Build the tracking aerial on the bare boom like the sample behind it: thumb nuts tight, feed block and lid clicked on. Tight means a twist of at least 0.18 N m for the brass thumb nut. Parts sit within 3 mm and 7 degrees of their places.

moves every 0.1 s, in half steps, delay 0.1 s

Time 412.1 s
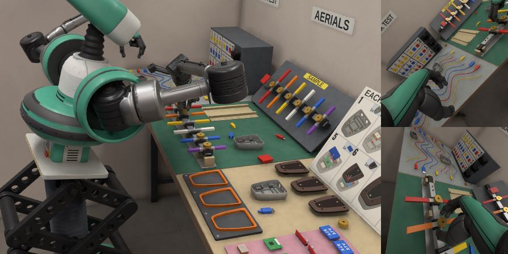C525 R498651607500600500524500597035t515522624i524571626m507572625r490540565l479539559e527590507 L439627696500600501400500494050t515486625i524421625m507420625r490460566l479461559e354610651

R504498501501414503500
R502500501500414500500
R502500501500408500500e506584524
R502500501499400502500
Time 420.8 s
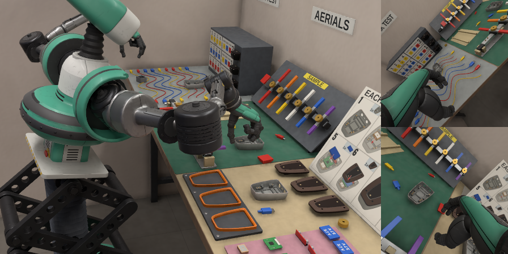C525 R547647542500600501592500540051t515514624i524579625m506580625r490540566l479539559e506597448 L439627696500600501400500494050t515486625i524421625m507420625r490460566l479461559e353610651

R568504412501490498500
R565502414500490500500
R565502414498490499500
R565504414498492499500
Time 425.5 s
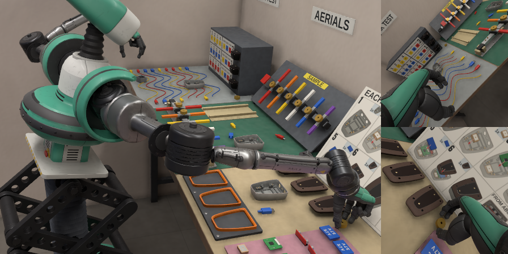C525 R604664469500600500579500562033t515523624i524571625m506572625r490540566l479539559e503605444 L439627696500600501400500494050t515486625i524421625m507420625r490460566l479461559e353610651

R497488501502522501500t500499500i499499500m500499500
R496492500500544500500m500498501
R496496500498562499500i500498500
R498496499500574500500
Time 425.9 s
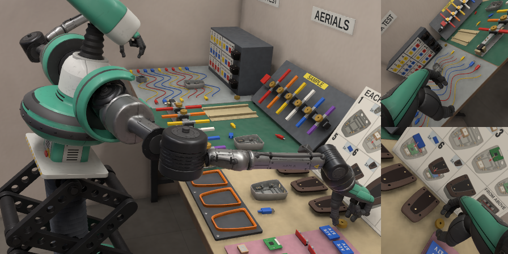C525 R603662469501600500591499542036t515521624i523572625m506572625r490540566l479539559e500606441 L439627696500600501400500494050t515486625i524421625m507420625r490460566l479461559e353610651

R498500499500580500500
R498502499500584500500
R498504499500578500500
R500506500498566499500
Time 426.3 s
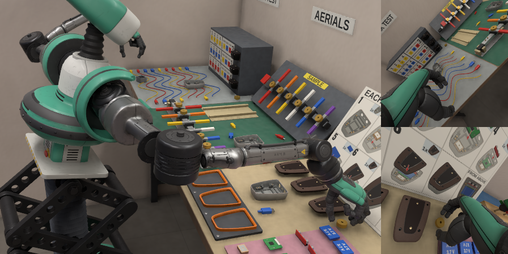C525 R602662469501600501599499486035t515521624i523572625m506572626r490540566l479539559e498607440 L439627696500600501400500494050t515486625i524421625m507420625r490460566l479461559e353610651

R500508500498548499500
R502508501500528500500
R500510500499512502500
R498508499499504502500
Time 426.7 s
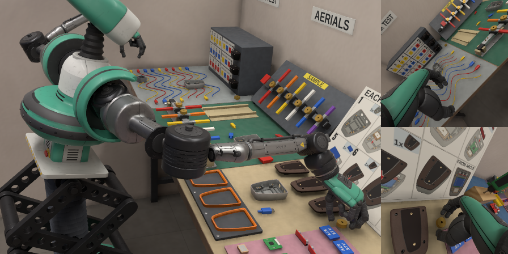C525 R603664469501600500590499457035t515521624i523572625m506572626r490540566l479539559e502606442 L439627696500600501400500494050t515486625i524421625m507420625r490460566l479461559e353610651

R500504500
hold
R500500500
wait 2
Rt500504500i500496500m500494499
R500500500
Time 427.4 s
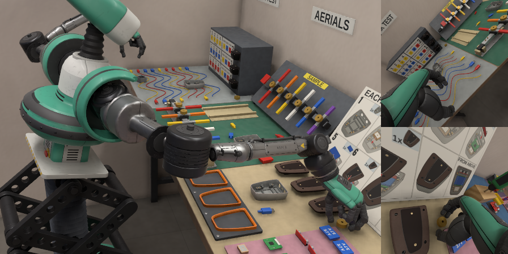C525 R602665469501600500590499456035t515521624i523571625m506572626r490540566l479539559e502606443 L439627696500600501400500494050t515486625i524421625m507420625r490460566l479461559e353610651

Rt500504500i500496500m500495500
Rt500504500i500496500m500496500
Ri500496500m500496500
Rt500504500i500496500m500495500
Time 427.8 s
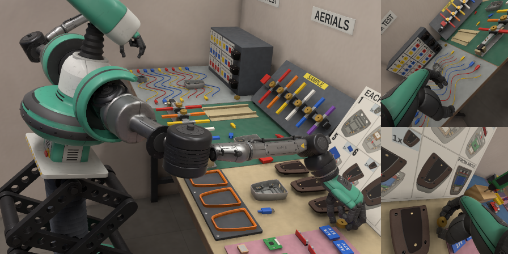C525 R602665469501600500590499456024t515527624i523566625m506565625r490540566l479539559e502606443 L439627696500600501400500494050t515486625i524421625m507420625r490460566l479461559e353610651

Rt500504500i500496500m500495500
Rt500499500i500496500m500501500
Rt500504499i500499500m500498499
Rt501513497i499496499m500495498r500500498l500501498
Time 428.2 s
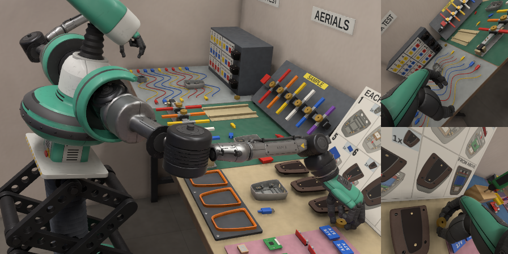C525 R602665469501600500590499456021t515527625i524563626m506562625r490540566l479539559e502606443 L439627696500600501400500494050t515486625i524421625m507420625r490460566l479461559e353610651

Rt502516496i499495498m500493497r500500497l501500497
Rl501501497
Rt501514496i499492497m499492497r500500497l501501497
Ri499492498m499493498r500500497
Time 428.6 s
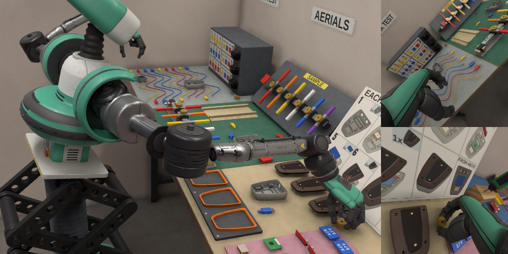C525 R602665469501600500590499456018t515530624i524563625m507561625r490540563l479540556e502606443 L439627696500600501400500494050t515486625i524421625m507420625r490460566l479461559e353610651

Rl500500498
Rr500500497l500500498
R500490500
R500472500r500501497l500501498
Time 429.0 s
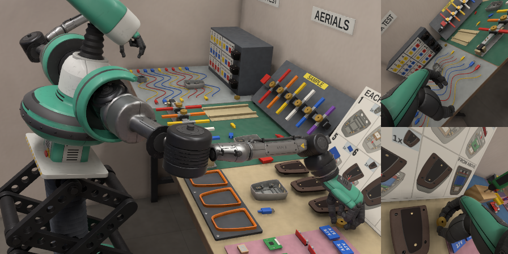C525 R602665469501600500590499456017t515529624i524563625m506561625r490540560l479540553e502606443 L439627696500600501400500494050t515486625i524421625m507420625r490460566l479461559e353610651

R491458514500498500500
R475452538500492500500
R461456562500482500500r500501499l500501499
R450464581500472500500t501515496m500493497
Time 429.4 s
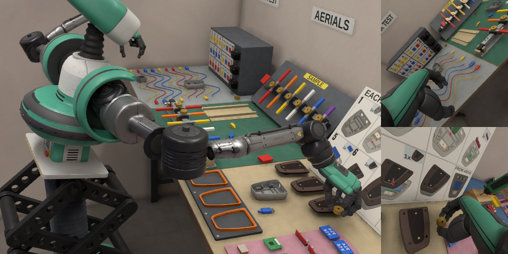C525 R599657474501600500592499460017t515530624i524563625m506561625r490541557l478541552e501605442 L439627696500600501400500494050t515486625i524421625m507420625r490460566l479461559e353610651

R440474589500464500500t501517495i499491497m500492497r499501499
R437478592500460500500t501519494i499490497m500491496r499501499
R435482591501460503500t501520494
R435484591501460503500r500501499
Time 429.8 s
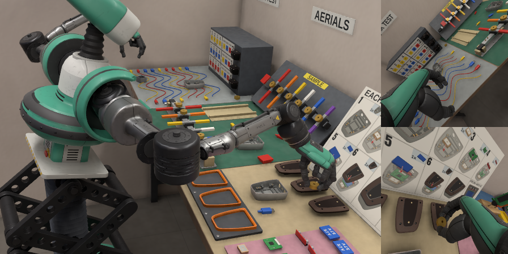C525 R587651493502600500599498485017t515530624i524562625m506561625r490542556l478542551e497607439 L439627696500600501400500494050t515486625i524421625m507420625r490460566l479461559e353610651

R435488591501460503500
R433488590500460500500
R431490591500460500500
R432490589501460503500
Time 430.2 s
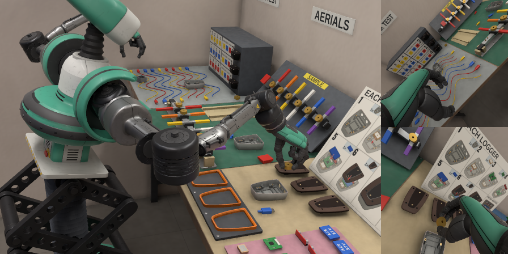C525 R573648512502600500599498514017t515530624i524562625m507561625r490543556l478542551e497607439 L439627696500600501400500494050t515486625i524421625m507420625r490460566l479461559e353610651

R432490589501460503500
R430492589502460501500e520484514
R430492587502460501500
R430492587500460500500
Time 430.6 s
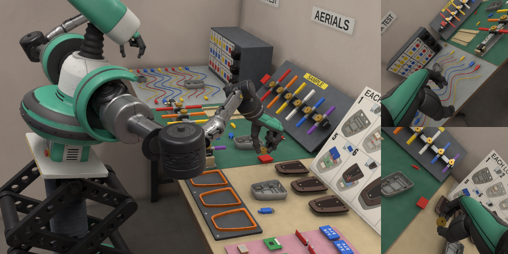C525 R558647531501600500590499543017t515530624i524562625m507561625r490543556l478542551e500605441 L439626696500600501400500494050t515486625i524421625m507420625r490460566l479461559e353610651

R429496586499460502500
R429494586502460501500
R427494584502460501500
R426494583500460500500
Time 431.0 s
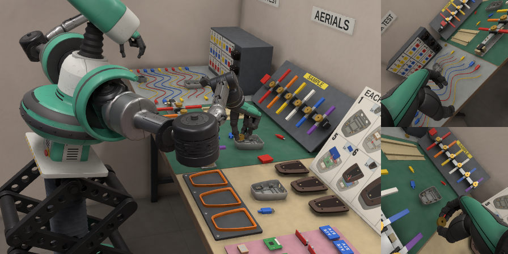C525 R542646550501600500574499567017t515530624i524562625m507561625r490543556l478542551e507601447 L439627696500600501400500494050t515486625i524421625m507420625r490460566l479461559e353609651

R426494583500462500500
R426496583502462501500
R426498583502460501500
R426498581502460501500i498489496
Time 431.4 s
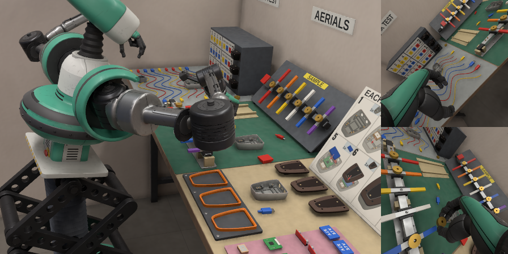C525 R526645567501600500552499586017t515530624i524562625m507561625r490543556l478542551e516598459 L439627696500600501400500494050t515486625i524421625m507420625r490460566l479461559e353609651

R424498580502462501500
R425498578500464500500e513406584 Le501500498
R431500568500472500500e504400581
R444500556501484498500
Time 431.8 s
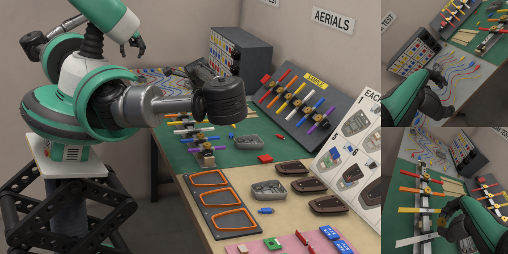C525 R510645584501600500526500596017t515530624i524562625m507561625r490543556l478542551e523590476 L439627696500600501400500494050t515486625i524421625m507420625r490460566l479461559e353609651

R459508540502492501500
R482512519
R494514504t503520494i498490497
hold
